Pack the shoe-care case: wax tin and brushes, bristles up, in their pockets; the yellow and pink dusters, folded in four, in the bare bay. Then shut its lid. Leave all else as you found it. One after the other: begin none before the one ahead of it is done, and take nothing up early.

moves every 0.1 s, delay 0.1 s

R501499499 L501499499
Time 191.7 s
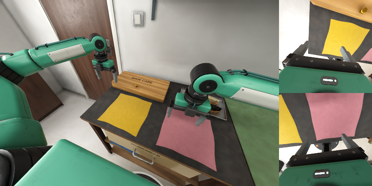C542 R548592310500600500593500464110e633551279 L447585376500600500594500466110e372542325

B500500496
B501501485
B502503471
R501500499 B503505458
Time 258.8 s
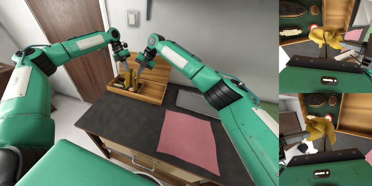C542 R498581391453587510586548482002e572557311 L480580397538590478578456455002e397541343

R502505529502512508500 L512505523499488497500
R501503519502508505500 L508503515500492498500
R501500508 L504500507
L502498501500499499500
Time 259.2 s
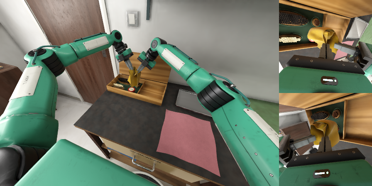C542 R498583403447582521577557471002e569559311 L484582407545588483582452468002e401542345

R500498498500500500500 L501499498
L500499498
hold
hold
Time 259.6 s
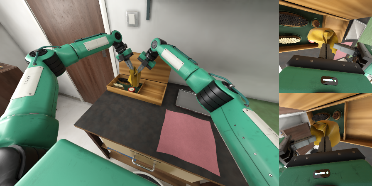C542 R498583404447582521577557471002e569558311 L484582407545587483581451468002e401543345

hold
hold
R501498497
hold
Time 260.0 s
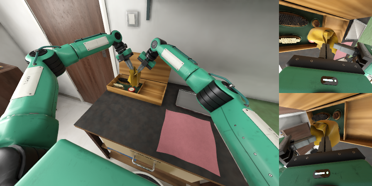C542 R498583403447582521577557471002e569558311 L484582407545587483581451468002e401543345

R501499498
hold
hold
hold
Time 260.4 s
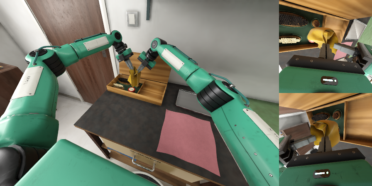C542 R498583403447582521577557471002e569558311 L484582407545587483581451468002e401543345

hold
R503516497e502509500 L503513498
R506532496e508518499 L506526496
R514535494e517522497 L514528494
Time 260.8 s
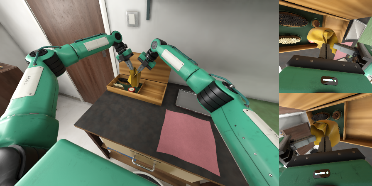C542 R499588403447582521577557471002e572563311 L485587407545587482582452468002e401545346

R522528491500500499500 L522521491500500499500
R532523487499500498500 L532516486499500498500
R536519485499500498500 L537512484
R538520485499500497500 L539513483500499498500e517505507
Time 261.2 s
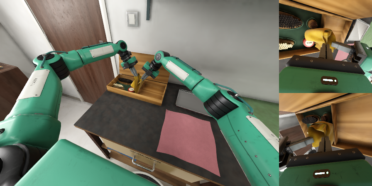C542 R509600399448583520578555470002e585571307 L496596403547586481581450469002e406549348

R536523485499500497500 L539513483500500498500e520505508
R532524486498500497500 L535514485499500498500e521506508
R529526488 L533517486
R524526490499500498500 L529518488
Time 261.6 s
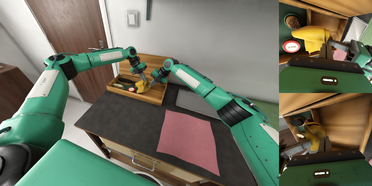C542 R524611393452586519580551469002e597577302 L512603396549585481579448469002e413551351

R521526491 L526518488
R515521493e509509494 L519514491
R509515495 L512510494
R504508497 L507506496
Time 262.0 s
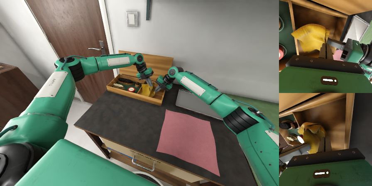C542 R532622390453587518581550469002e602581299 L522610393549585481579447469002e418554352

R503503498500500500512 L504503497
R503499498
R503495498
R504491497
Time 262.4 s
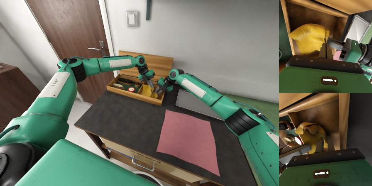C542 R533623390453587518581550469014e603582298 L523612392549585481579447469002e419554353

R507487496
R514477492 L501499499501500501500
R521467487 L501500498502500503500
R526465481 L503500497503500507500
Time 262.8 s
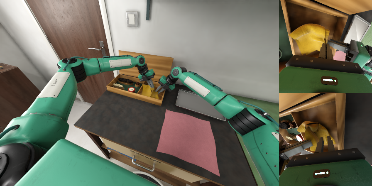C542 R538616387453587518581550469014e609578296 L523612392548586482580448469002e420554353

R528468477 L504501497504500510500
R530471474e530488482 L504502498504500512500e521485503
R530473472500500499500 L504503498505500513500
R528477472499500498500 L504503497506500514500
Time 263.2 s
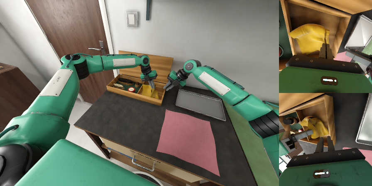C542 R550602377453587518581550469014e622573288 L524613392535593486587463466002e427547354

R527480473498500497500 L504504496506500515500
R526485473498500495500 L505504497506500515500
R525489473497500493500 L505505497506500516500
R525491474497499492500 L504505497506500516500
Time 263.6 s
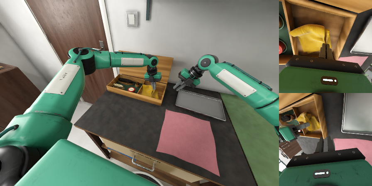C542 R561595366459590517584544467014e631569280 L527615391513599495592486464002e439542354

R524491474497499492500e514486487 L504505497507500516500e537491498
R522492474496500492500 L504505498507500516500e538491496
R521492474496500491500 L504504497507500516500e540493495
R519494475497500491500 L504505497507500516500
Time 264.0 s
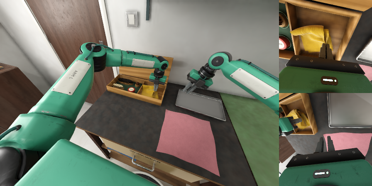C542 R571592355470595512588532466014e637563273 L529618390489599504593512464002e454538353

R515496477497500492500 L504506497506500516500
R512498478497500492500 L505506497506500516500
R509499480497500492500 L504506497506500515500
R506498484497500494500 L503504498505500512500
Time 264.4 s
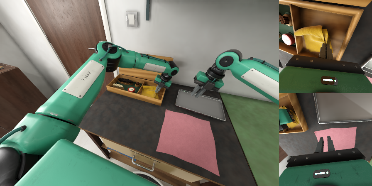C542 R578591345482598508591520465014e641560269 L531621389465593513587537466002e470539349

R503498489498500496500 L501502498504500508512
L500500499
hold
hold
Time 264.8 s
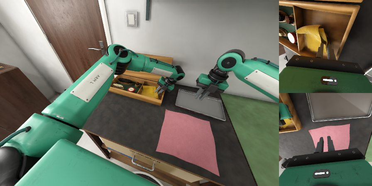C542 R579590341487599505592514464014e641559268 L532622389456588517582547468014e475540348

R499499499
hold
hold
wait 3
R497500501 L497500500
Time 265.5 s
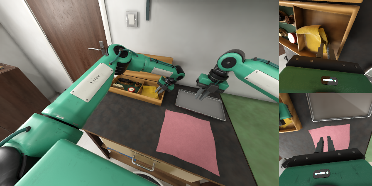C542 R579590341487599505592514464014e641559268 L532622389456588517582547468014e475540348

hold
hold
hold
R500502494500493499540 L501488499498500496500
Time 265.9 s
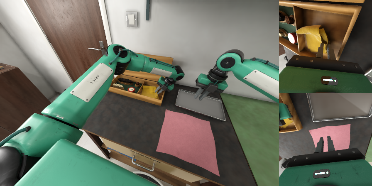C542 R579591341487599505592514464014e641559268 L531622389456588517582547468014e474540348

R500505488501486498540 L503478500496500491500e487489502
R500506487501486499534 L500477506496500488500
R500505488500487499500 L496482513495500486516
R500505490500488499500 L492489519494500485500
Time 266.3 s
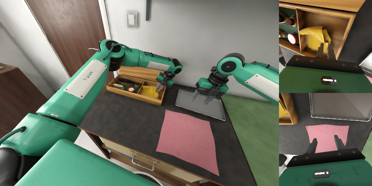C542 R579594337488599503598513483060e643561266 L532614392472595511589531466020e465536350

R500505490501488499500 L489495522494500484500
R501505489501487499500 L488504522494500485500
R501505488500486498500 L488512520495500486500
R501505488500487498500 L492523514496500490500
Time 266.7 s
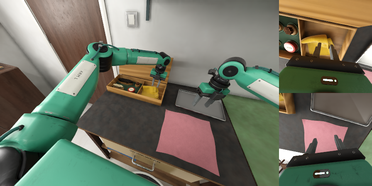C542 R580596332489599502599511503060e644563263 L527615402494600503593507464030e452541354

R500505488501488499500 L495528507498500494500e495519503
R501504491501491499500 L498523501499500497500
R501502494500494499500 L498514499
R500500497 L499507499500500499500
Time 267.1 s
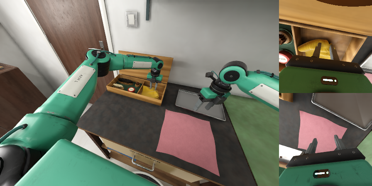C542 R581598329490600501598509517060e646564261 L526625404499600500593501464030e450547355

R499499498500499500500
R499499499
L499500499
hold
hold
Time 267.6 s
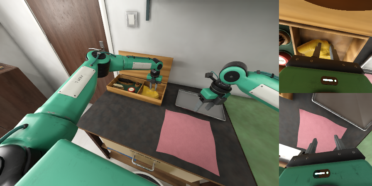C542 R581598328490600501598509518060e646564261 L526626404500600500593500464030e450548355

R500502495500494500500 L498480497
R500504490500489499500e504500494 L496461493500501500530
R501505488501488498500 L494455484500506500500
R501504488501487499500 L491461476500510500500e482476496
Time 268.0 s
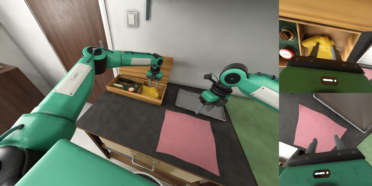C542 R581600325492600500595508531060e647563259 L525613400500600500592500460060e446540354

R500505489500487499500 L491470470500514500500e482478496
R500505490500488499500 L493479466500516501500
R501505491501490499500 L498490466499517501500
R501504491501490499500 L505497467499518500500
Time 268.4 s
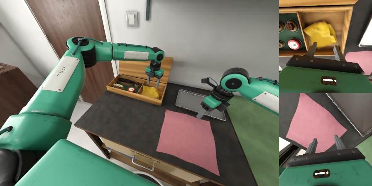C542 R582602321493600500588506547060e648565256 L523604387500600500580500440060e438533352

R501503491500490499500 L508502468500518500500
R501503491500490499500 L508504467500518500500e503499500
R500504491501491499500 L508504467499518500500e505499500
R500504491501491499500 L509503468499518500500
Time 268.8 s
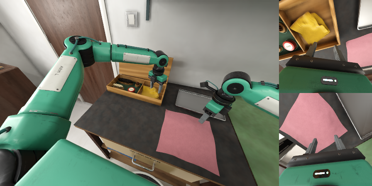C542 R582604317494600500580505560060e649566254 L526605373500600500561500421060e438532352

R500504491500490499500 L509503467500518500500
R501504492500490499500 L508503468500517500500
R501504492500491499500 L508503468500517500500
R500503491500491499500 L508503468499517500500e510500500
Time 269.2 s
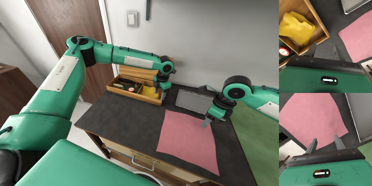C542 R583607314496600499570503571060e650567252 L530607359500600501538501407060e440533352

R500503491501490499500 L508504467499518500500
R500503492501490499500 L508503467500518500500
R500504492500491499500 L508503467500518500500
R501504492500491499500 L509503468500518500500
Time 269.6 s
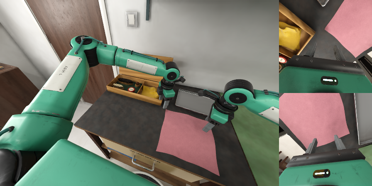C542 R583608311497600499559502580060e651567250 L534608345500600500511500401060e445533352

R501504491501490499500 L508504469500517500500e514502500
R500503491501490499500 L508504467500518500500e516501499
R500503492500491499500 L508503468499518500500e516501499
R500504492500491499500 L508504469499517500500
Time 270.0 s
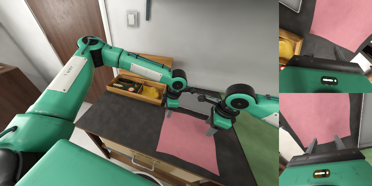C542 R583610307499600500547501588060e652568247 L539610331500600500484500401060e452533352

R500508492500491499500 L507508471500516500500
R500513493501493499500 L506512475500514499500
R499516496501496500500 L504515484500509499500
R499516498500498500500 L501516493
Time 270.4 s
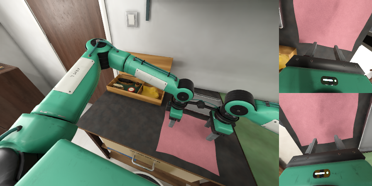C542 R584616305500600501537500593060e653570244 L542615321500600500464500407060e458536352

R499511499 L499512497500501500500
R499505500 L499506499
R498502499
hold
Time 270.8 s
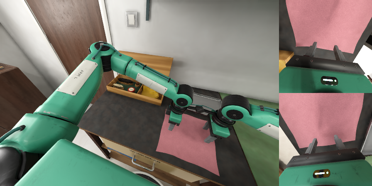C542 R584620304500600500537500593060e652572244 L542619321500600500463500407060e459538352

R499499500
hold
hold
hold
L490495512500492500466
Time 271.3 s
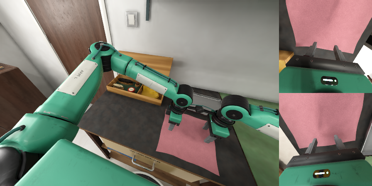C542 R584620305500600500537500593060e652572244 L542619321500600500463500407060e459538352

L482491525500484500500e476493502
L479489530500482500500
L480489530500482500500
L480489529500481500500
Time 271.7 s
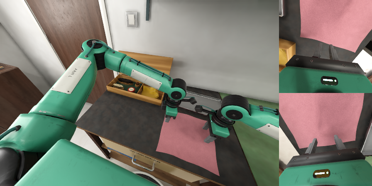C542 R584620305500600500537500593060e653572244 L535616331500600500484500401026e448535353

L480489530500481500500
R499499499 L480489529500482500500
L480490529500482500500e477495498
L481490530501482500500
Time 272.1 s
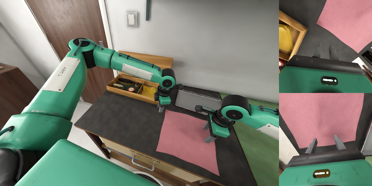C542 R584620304500600500537500593060e653572244 L526611344500600500513500401026e436533353

L482491530501482500500
L484493531500482500500
L485494532500481500500
L487496531500481500500
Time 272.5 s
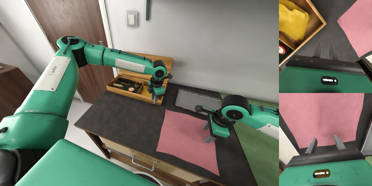C542 R584619304500600500537500593060e653572244 L519608358500600500540500408026e429533352

L489497530501482500500e495499499
L491499530501482500500e499500500
L493500532500482500500e501502501
L493502532500482500500
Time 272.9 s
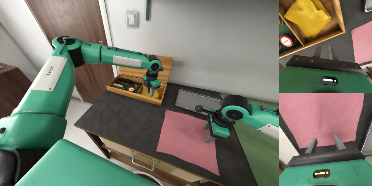C542 R584620304500600500537500593060e653572244 L515608372500600500564500423026e427533352

L494502532501482500500
L494502532501482500500
L494502531500482500500
L494503531500482500500
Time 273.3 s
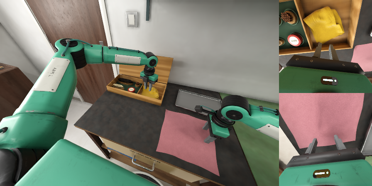C542 R584620304500600500537500593060e653572244 L512609386500600500583500444026e428536352

L495505531501483500500e511505502
L498512528501488500500
L501519525501494500500
L503523520
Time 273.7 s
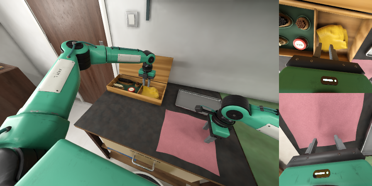C542 R584619304500600500537500593060e653572244 L511613399500600500593500463026e434540354

L504521515
L505520512
L504518511
L503513508
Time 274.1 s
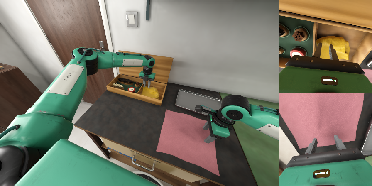C542 R584619304500600500537500593060e653572244 L513623406499600500593500463026e439547355

L502505504500499499500e507504500
L501490500e504494499
L500476497
L500469495
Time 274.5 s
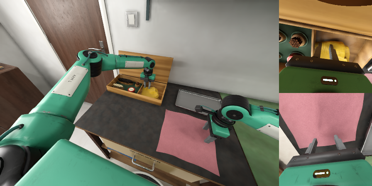C542 R584619304500600500537500593060e653572244 L514622408500600500593500464026e440544355

L500470495
L499478497
L499487498
L499494499
